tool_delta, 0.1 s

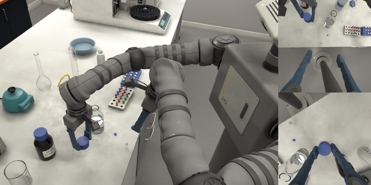R -180 758 576, -1 100 -1, -55 -1 -84, 44. L 46 632 595, -21 95 24, 42 -13 90, 92. Camera 860, 3 66 75, 100 -5 0

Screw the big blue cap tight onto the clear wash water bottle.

R495488450501500436490 L542493555490528520500
